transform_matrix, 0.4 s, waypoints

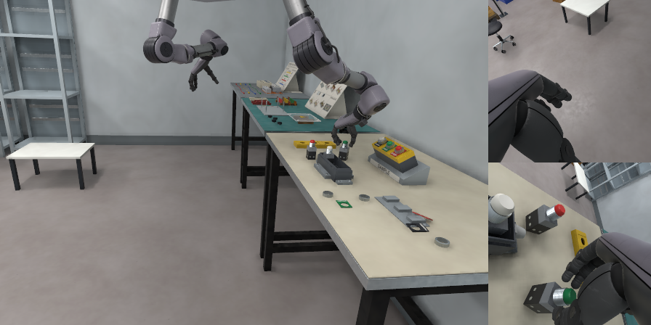R 371 -360 869, 38 4 -93, -11 99 0, 33, tips 15 23 124, 23 71 125, 5 71 126, -11 40 66, -27 38 60. L 251 345 1023, 40 -8 -92, 49 -82 28, 96, tips 15 12 123, 26 -105 124, 5 -106 125, -16 -106 122, -40 -102 103. Base. Camera -789 -935 1211, 68 65 -34, 70 -71 4
right matrix: -0.920 -0.114 0.375 0.371 -0.106 0.993 0.042 -0.360 -0.377 -0.001 -0.926 0.869; gripper: 0.033; thumb: 0.015 0.023 0.124; index: 0.023 0.071 0.125; middle: 0.005 0.071 0.126; ring: -0.011 0.040 0.066; little: -0.027 0.038 0.060
left matrix: 0.777 0.490 0.395 0.251 0.560 -0.825 -0.078 0.345 0.287 0.282 -0.915 1.023; gripper: 0.096; thumb: 0.015 0.012 0.123; index: 0.026 -0.105 0.124; middle: 0.005 -0.106 0.125; ring: -0.016 -0.106 0.122; little: -0.040 -0.102 0.103
base: 0.000 0.000 0.000

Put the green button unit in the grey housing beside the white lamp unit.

right gripper: 0.001; thumb: 0.015 0.031 0.125; index: 0.022 0.060 0.125; middle: 0.005 0.061 0.126; little: -0.027 0.038 0.059
